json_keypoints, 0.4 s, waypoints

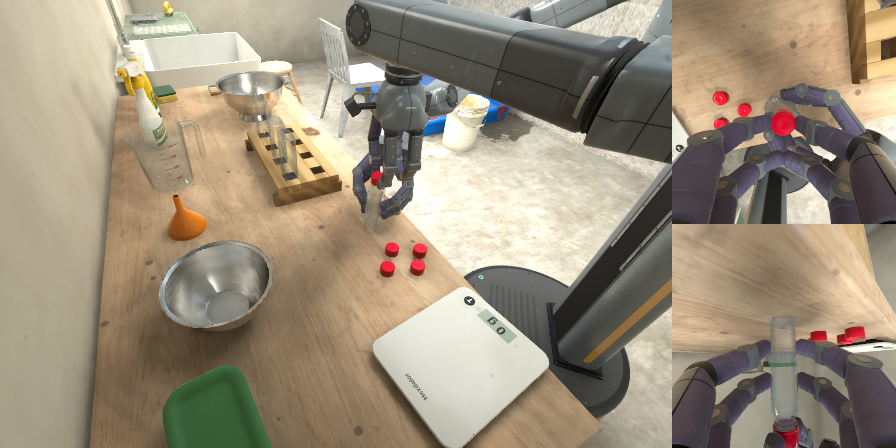R 561 308 56, 4 88 -47, -100 5 0, 25, tips 22 -22 175, 22 22 174, -22 22 175, -22 -22 175. L 542 301 133, 0 0 -100, 51 -86 0, 21, tips 22 19 176, 22 -22 176, -22 -7 171, -22 7 171. Camera 454 852 490, 25 -70 -67, -94 -35 2
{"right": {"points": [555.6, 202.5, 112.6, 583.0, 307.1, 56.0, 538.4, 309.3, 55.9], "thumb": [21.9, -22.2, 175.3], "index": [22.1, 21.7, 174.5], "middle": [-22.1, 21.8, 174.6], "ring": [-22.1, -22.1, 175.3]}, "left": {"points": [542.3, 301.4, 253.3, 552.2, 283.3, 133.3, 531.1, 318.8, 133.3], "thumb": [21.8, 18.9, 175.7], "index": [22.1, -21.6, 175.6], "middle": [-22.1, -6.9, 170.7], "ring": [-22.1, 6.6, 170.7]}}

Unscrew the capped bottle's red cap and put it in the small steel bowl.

{"right": {"points": [555.7, 201.4, 112.1, 576.6, 306.3, 55.6, 546.9, 308.0, 55.6], "thumb": [22.1, -5.8, 168.4], "index": [22.1, 0.3, 166.2], "middle": [-22.1, 0.5, 166.3], "ring": [-22.1, 1.6, 165.5]}, "left": {"points": [555.9, 291.7, 255.3, 568.8, 288.4, 135.3, 542.9, 294.6, 135.3], "thumb": [22.1, -4.3, 165.5], "index": [22.1, 11.9, 160.3], "middle": [-22.1, 9.5, 161.4], "ring": [-22.1, -9.8, 161.4]}}
